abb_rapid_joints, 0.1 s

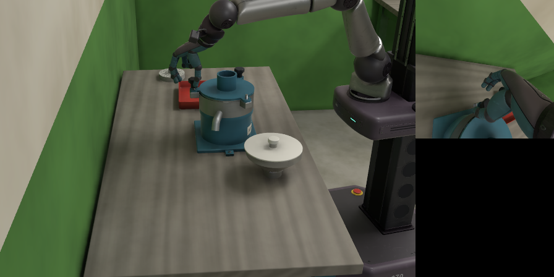R joints -28 39 -31 61 -11 62 57, 693 43 196, 0 0 -100, 68 -73 0, 50, tips 18 14 124, 23 78 125, 6 78 125, -10 40 66, -21 39 59. Torso joints 490. Base. Camera 997 1454 784, -22 -85 -48, -97 25 0
MoveAbsJ [-28.5,39.2,-31.3,60.6,-11.4,61.9,57.4], vmax, fine, tool0;
g_MoveTo 49.6;
Set_thumb [18.5,13.6,124.2];
Set_index [23.3,78.3,125.1];
Set_middle [5.7,78.1,125.2];
Set_ring [-10.0,40.0,65.8];
Set_little [-21.5,39.4,59.1];
Set_torso [490.0];
Set_base [0.0,0.0,0.0];

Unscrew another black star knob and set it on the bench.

MoveAbsJ [-31.0,36.5,-32.7,65.1,-12.8,61.6,60.1], vmax, fine, tool0;
g_MoveTo 48.1;
Set_thumb [15.3,15.2,124.3];
Set_index [23.1,77.7,125.1];
Set_middle [5.7,78.9,124.9];
Set_ring [-10.0,39.9,65.7];
Set_little [-21.4,39.6,59.2];
Set_base [0.1,0.0,0.0];
